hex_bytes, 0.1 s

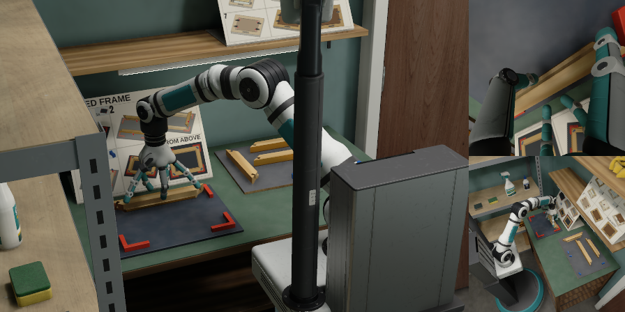R -236 930 1690, 1 100 -1, -36 1 93, 54, tips 0 -36 146, 105 -34 136, 20 27 146, -20 27 146, -103 -34 137. Base. Camera 976, -1 44 90, 100 2 0

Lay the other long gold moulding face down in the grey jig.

74082D7D6800800800A808008008008057FB7F48008008008008008007EE7F27F1800800800
